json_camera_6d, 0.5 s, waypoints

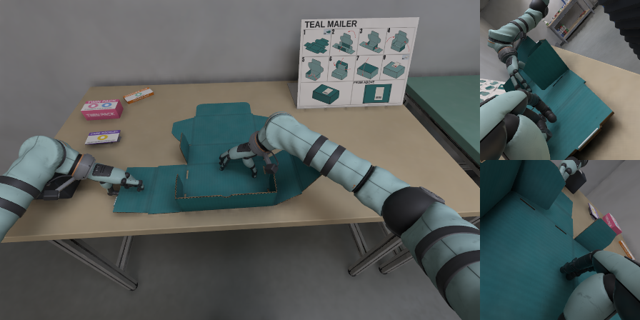R -4 32 656, -2 65 76, -95 -24 18, 81, tips 13 -7 103, 18 90 104, 4 90 105. L -299 91 616, 21 64 74, -98 19 11, 32, tips 13 -9 91, 13 -70 92, 5 -37 62. Base. Head 0 42. Camera 527, 0 -66 -75
{"right": {"position": [-0.004, 0.032, 0.656], "rotation": [-0.302, 0.720, -0.625, -0.953, -0.242, 0.183], "gripper": 0.081, "thumb": [0.013, -0.007, 0.103], "index": [0.018, 0.090, 0.104], "middle": [0.004, 0.090, 0.105]}, "left": {"position": [-0.299, 0.091, 0.616], "rotation": [0.073, 0.747, -0.660, -0.976, 0.190, 0.107], "gripper": 0.032, "thumb": [0.013, -0.009, 0.091], "index": [0.013, -0.070, 0.092], "middle": [0.005, -0.037, 0.062]}, "base": [0.000, 0.000, 0.000], "head": [-0.001, 0.734]}

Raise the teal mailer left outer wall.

{"right": {"position": [-0.004, 0.039, 0.664], "rotation": [-0.300, 0.716, -0.631, -0.954, -0.223, 0.200], "gripper": 0.081, "thumb": [0.014, -0.006, 0.103], "index": [0.018, 0.089, 0.104], "middle": [0.004, 0.087, 0.106]}, "left": {"position": [-0.278, 0.049, 0.572], "rotation": [0.073, 0.746, -0.662, -0.940, 0.274, 0.205], "gripper": 0.031, "thumb": [0.013, -0.010, 0.090], "index": [0.012, -0.070, 0.092], "middle": [0.006, -0.037, 0.063]}, "base": [0.000, 0.000, -0.001], "head": [-0.002, 0.734]}
